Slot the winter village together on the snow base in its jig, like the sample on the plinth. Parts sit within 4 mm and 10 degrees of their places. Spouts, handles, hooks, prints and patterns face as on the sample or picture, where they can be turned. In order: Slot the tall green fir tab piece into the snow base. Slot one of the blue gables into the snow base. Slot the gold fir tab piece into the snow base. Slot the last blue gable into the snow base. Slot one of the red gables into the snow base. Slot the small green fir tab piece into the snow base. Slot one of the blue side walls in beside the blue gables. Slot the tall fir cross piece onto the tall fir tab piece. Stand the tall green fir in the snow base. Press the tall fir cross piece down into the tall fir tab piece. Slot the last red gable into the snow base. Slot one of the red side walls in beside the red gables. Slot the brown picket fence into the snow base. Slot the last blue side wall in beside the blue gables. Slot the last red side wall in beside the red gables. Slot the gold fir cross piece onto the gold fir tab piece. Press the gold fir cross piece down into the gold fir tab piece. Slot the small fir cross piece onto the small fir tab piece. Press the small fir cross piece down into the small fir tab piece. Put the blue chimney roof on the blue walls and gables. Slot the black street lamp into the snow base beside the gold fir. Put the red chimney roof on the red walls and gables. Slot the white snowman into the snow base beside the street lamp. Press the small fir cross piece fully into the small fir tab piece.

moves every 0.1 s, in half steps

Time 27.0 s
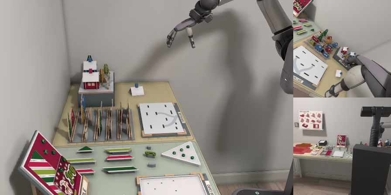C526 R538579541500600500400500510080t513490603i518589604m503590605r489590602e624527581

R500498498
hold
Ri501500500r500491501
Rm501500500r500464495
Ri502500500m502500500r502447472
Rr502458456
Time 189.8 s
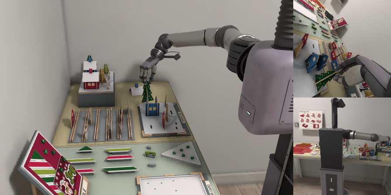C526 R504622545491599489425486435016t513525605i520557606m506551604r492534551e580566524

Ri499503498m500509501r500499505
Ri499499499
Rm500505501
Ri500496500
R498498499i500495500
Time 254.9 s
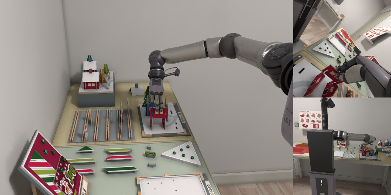C526 R515629495501599484493484402000t513534605i522543606m506545606r491536547e580569502

R500496497504484501500
R498496496506484502500
R500498497504490501500
hold
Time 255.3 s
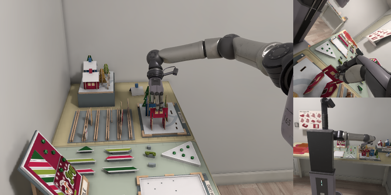C526 R514629495501599486500486401000t513534605i522543606m506545606r491536547e578569502

hold
hold
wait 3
Rt501515494
hold
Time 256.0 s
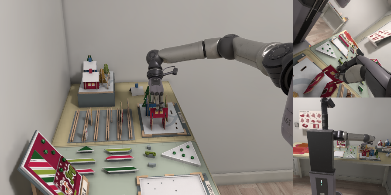C526 R514629495502599487501487401000t513534605i522543606m506545606r491536547e578570502

hold
hold
R500500497
R500502497
R500506497
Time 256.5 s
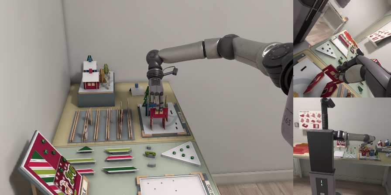C526 R514629495502599487501487401000t514533605i522544606m506544606r491536547e578570502

R500510497
R501512498
R501514498
R501514498
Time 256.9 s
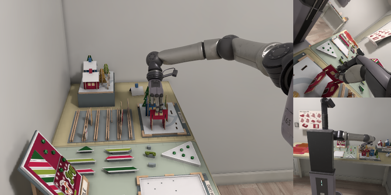C526 R514631495502599487501487401000t514533605i522544606m506544606r491536547e577570502

R500516497
R501516498
hold
hold
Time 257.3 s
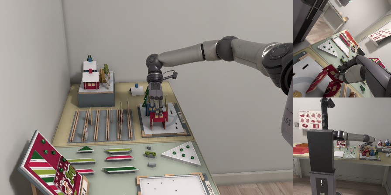C526 R514633495502599487501486401000t514534605i522544606m506544606r491536547e577571501

hold
hold
hold
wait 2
R500502497503494502500
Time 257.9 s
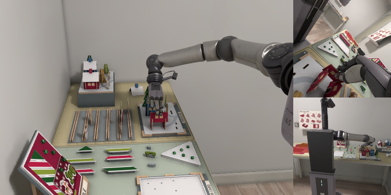C526 R514634495502599487501487401000t514534605i522544606m506544606r491536547e577571501

R500504497506488505500
R500508497506488505500
R500512497
R500514497
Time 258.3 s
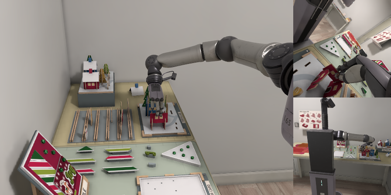C526 R514635495500599489506489401000t514534605i522544606m506544606r491536547e576571501

R500514500
R500514500
R500514497
R500518497
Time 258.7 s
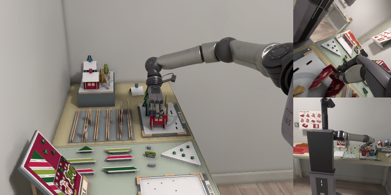C526 R514637495500599489507489401000t514534605i522544606m506544606r491536547e576572501

R500522497
R501526498
R501526498
R501524498
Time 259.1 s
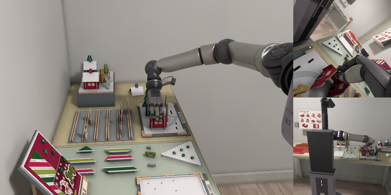C526 R514641495500599489507490401000t514533605i522544606m506544606r491536547e575574500

R501518498
hold
R501508498
hold
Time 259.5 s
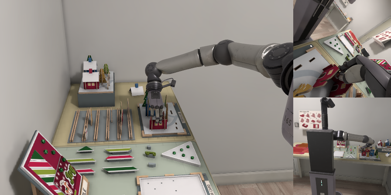C526 R514642495500599489507489401000t514534605i522544606m506544606r491536547e574574500

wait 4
R498504499t501508498i499497499m499495498
R498500499t500499500i500499500m500499500
Rt500499500i500502500m500502500
R501500498t500498499i500503500m500503499
Rt500497499i500505500m500504499
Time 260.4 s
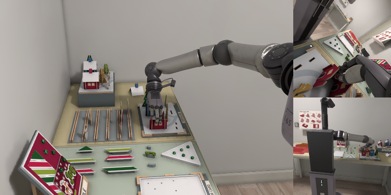C526 R514642495500599489507490401001t514531605i521544606m506546605r491536547e574574500

R501498498t499492500i500511500m500507500r500499502
R501486498t499492500i500511498r500499504
R500468497t499497500i499510499m499504500r500499504
R497446498500502500500i499502499r500499505
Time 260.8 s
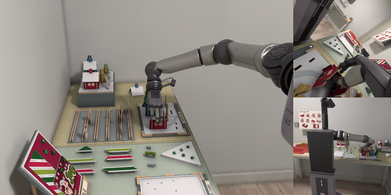C526 R514641495500599490506490401016t513524604i521554605m506553605r491535551e575574500

R492432497500508500500m499500500r500499504
R484430495503520500500
R475438494503534500500r500500502
R468454494503542500500i500499500
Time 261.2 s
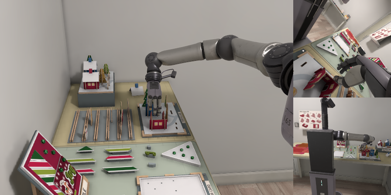C526 R512631494499600491498491400015t513525604i520554605m505553605r491534555e577570502

R463470493503548500500
R461486492503550500500
R461496492503550500500
R461502492503550500500
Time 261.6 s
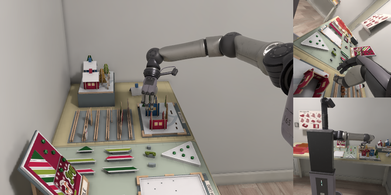C526 R506628494498600493473492404015t513525604i520553605m505553605r491534556e580568502

R461504492503550500500
R460506493503550500500
R460508493503550500500
R460510493503550500500
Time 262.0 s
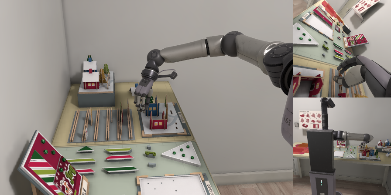C526 R500629493497600495448494415015t513525604i520553605m505553605r491534556e581567503

R460512491503550500500
R460512491503550500500
R460514491502550497500
R461514492502550497500
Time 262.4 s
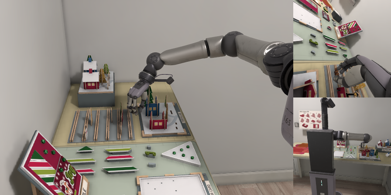C526 R494631492497600497427496432015t513525604i520553605m505553605r491534556e581567503

R460514493502550497500
R460512493501550498500
R459512492501550498500
R460512491501550498500
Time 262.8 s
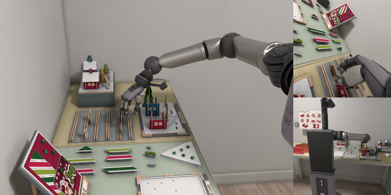C526 R487633491498600499411498454015t513525604i520553605m505553605r491534556e578569502

R460512491501550498500e480518490
R460514491501550498500
R461520492501548498500
R469526495501540498500
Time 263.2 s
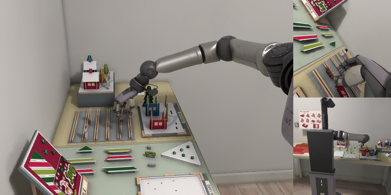C526 R481636490500600500402500479015t513525604i520553605m505553605r491534556e575571501

R478528496501528498500
R488520496500516500500
hold
hold
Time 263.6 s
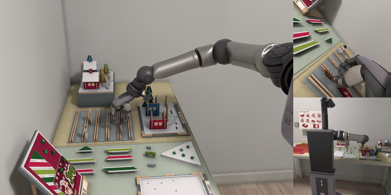C526 R478640490500600500400500491015t513525604i520553605m505553605r491534556e572573499

R501500498
hold
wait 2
R501506498
R501514498
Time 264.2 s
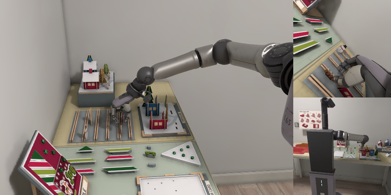C526 R478640490500600500400500491015t513525604i520553605m505553605r491534556e572574499

R501528498
R501536498
R501532498
R500524497
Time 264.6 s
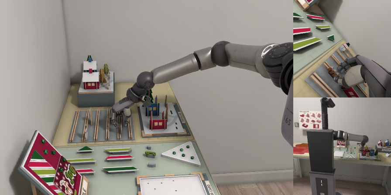C526 R478645490500600500400500491015t513525604i520553605m505553605r491534556e571575499

hold
R501506498
hold
hold
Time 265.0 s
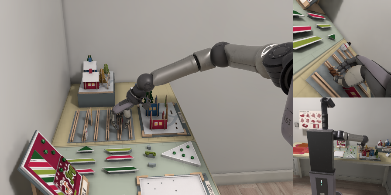C526 R478647490500600500400500491015t513525604i520553605m505553605r491534556e570576498

R501498498
hold
Rt500504500i500496500m500496500
Rm500495500
Rt500504500i500495500m500495500
Rt500504500i500495500m500495500
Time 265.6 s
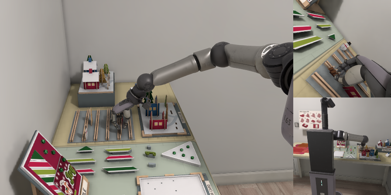C526 R478647490500600500400500491006t513529604i520548605m505548605r491534556e570576498

Rt500504500i500495500m500495500
Rt500504500i500495500m500495500
Ri500496500
Rt500504499i499498499m500498499r500500499
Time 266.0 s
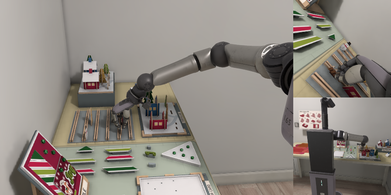C526 R478647490500600500400500491000t513531605i521544606m505544606r491534556e570576498

Rt500506498m500498498r500500497
Rt501508497i499498499m500496498
Rt501508498i499496499
Rr500500498
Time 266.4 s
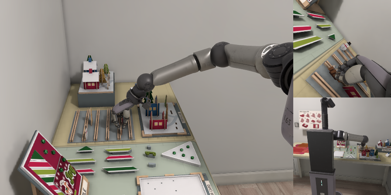C526 R478647490500600500400500491000t513532605i520544606m506544606r491534553e570576498

hold
R501496498t500509497i499495498m499495498r500500498
R501486498t501511496i499494498m499494497r500500498
R503470500t501512496r500501498
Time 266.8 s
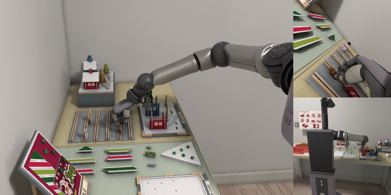C526 R478646490500600500400500491000t513533605i520544606m506544606r491534550e571576498

R514454508r500501498
R529444518t501511496r500501498
R552440538r500501498
R570440554499498502500
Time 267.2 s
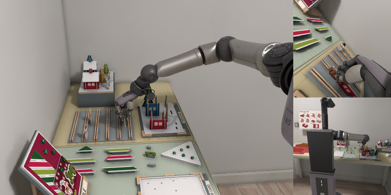C526 R483638494500600500400500491000t513533605i521544606m506544606r491536548e575571501

R588440566
R596440572499498504500e593430518
R601440576e593424511
R602440577499500504500
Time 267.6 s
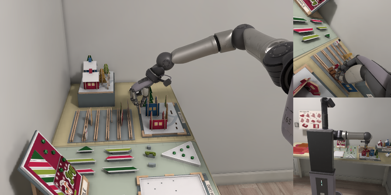C526 R498629505498600500401498490000t513533605i521544606m506544606r491536547e589561504

R603440580
R603442580
R604462581498500503500
R605490579
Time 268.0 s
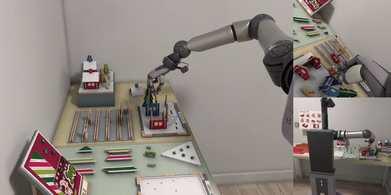C526 R514621518496600499401496490000t513533605i521544606m506544606r491536547e603552504

R596526575498498503500
R584556564
R563576549500498503500
R548584535
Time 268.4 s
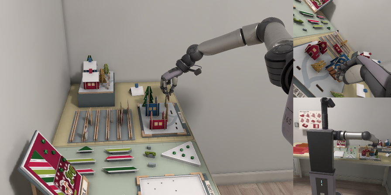C526 R526629528494600498401494490000t513533605i521544606m506544606r491536547e611555503

R532580524
R523570517
R513556509
R505542504
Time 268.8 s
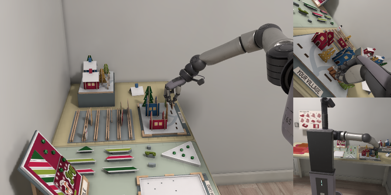C526 R530640531494600498401494489000t513533605i521544606m506544606r491536547e611560503

R503526500
R501512498
hold
hold
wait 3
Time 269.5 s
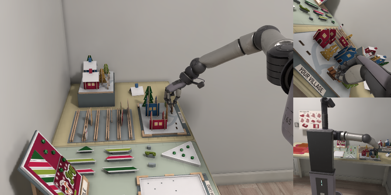C526 R530643531494600499401494489000t513533605i521544606m506544606r491536547e610562504

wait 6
R497500498
hold
hold
hold
hold
R501502498499500504500
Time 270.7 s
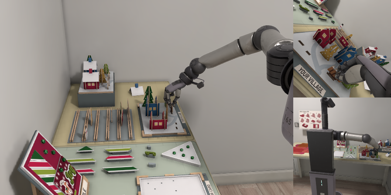C526 R530643531494600499401494490000t513533605i521544606m506544606r491536547e609562504

R502504497497498508500
R502506497497498508500
R500506497498498506500
R500504497t502511496m499493497
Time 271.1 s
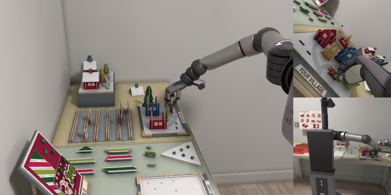C526 R530644531491600497401490489000t513533605i521544606m506544606r491536547e610564504

hold
hold
hold
hold
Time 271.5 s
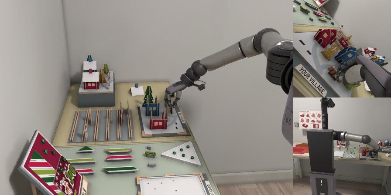C526 R530644531490599497401490489000t513532605i521544606m505543606r491536547e610564504

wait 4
R500498497502494501500
R501498498502490501500
hold
hold
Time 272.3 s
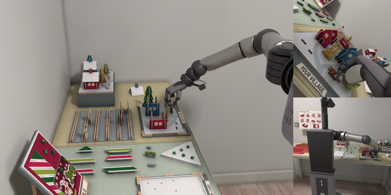C526 R530644531490599497402489485000t513532605i521544606m505543606r491536547e610565504

hold
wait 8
R497500498
R497504498
hold
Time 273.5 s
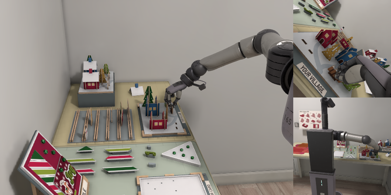C526 R530644531490599497402489484000t513532605i521544606m505543606r491536547e610565504

R497504498
hold
R500502497
hold
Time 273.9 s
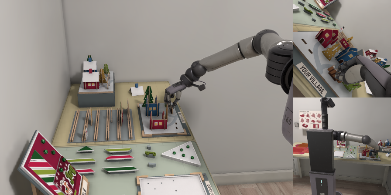C526 R530645531490599497402489484000t513532605i521544606m505543606r491536547e610565504

hold
hold
R500504497t501517494i497492497m499492495
R501508498t502520492i497490496m499490494
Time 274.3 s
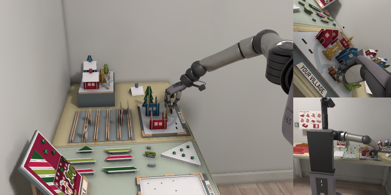C526 R530645531490599497402489484000t513533605i520543606m505543606r491536547e610565504

R501510498t502521491i497490495
R501512498
R500514500t502520491
R500514500501500498500
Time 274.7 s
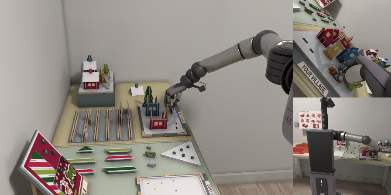C526 R530646531489599497402489484000t513533605i520543605m502542605r491536547e609566504

hold
hold
hold
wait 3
Rt501520492i498489496m502490494
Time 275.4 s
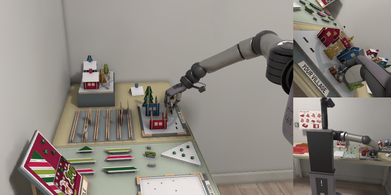C526 R530647531490599498402489484000t513533604i519543605m502542605r491536547e609566504

hold
hold
Rm497493496
hold
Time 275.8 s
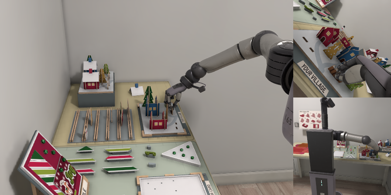C526 R530647531490599498402489484000t513532605i522543606m506542605r491536547e609566504

hold
R501502498t500516494i496492497m500493497
R501500498t500505498i498497499m501497499
Rt500499500i500501500m501500500
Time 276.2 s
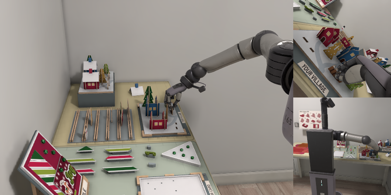C526 R530647531490599498402490484000t513532605i521544606m504543606r491536547e609566504

R500498497t500498500i501502500m500502500
R500486497t500497500i501504500m500503499
R500468497t500496500i501504500m500504500
R500444497t500493500i499509500m501508500r500499504
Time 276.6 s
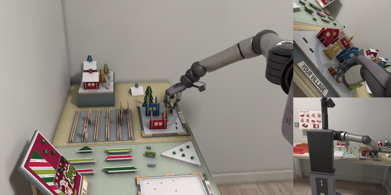C526 R530645531490599498402490484005t513529605i522547606m504546605r491536547e610565504

R500424497t500497500i499506500
R500408497i498504500r500499505
R500404497r500499504
R500426497r500499504
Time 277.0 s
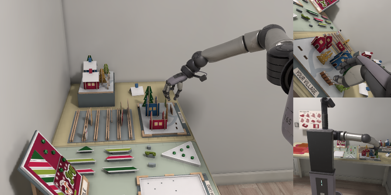C526 R530633531490599498402490484014t513526605i521553606m505553605r491534553e614560503

R500456497
R498480499t499500500
hold
hold
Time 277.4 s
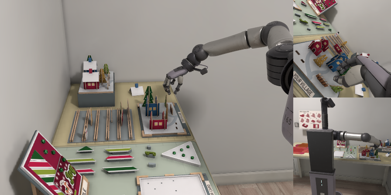C526 R530627531490599498402490484014t513526605i520553606m505553605r491534555e615558502

hold
B501500500
B506498500
B513496500
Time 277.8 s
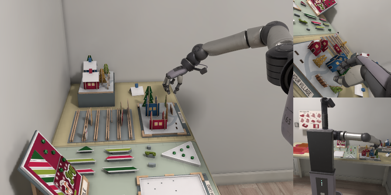C526 R529627531490599498402489484014t512526605i520553606m505553605r491534555e614558502

B515496500
B509498500
hold
hold
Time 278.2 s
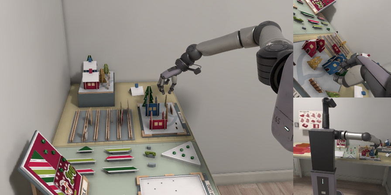C526 R525627532490599498402490484014t512526605i520553606m505553605r491534555e610558503

hold
hold
hold
hold
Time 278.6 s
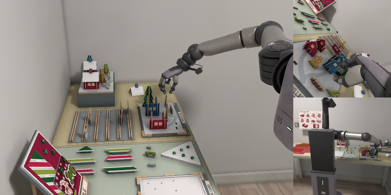C526 R525627532490599498402490484014t512526605i520553606m505553605r491534555e611558503

hold
R497496498
R485488497
R468480496501502498500
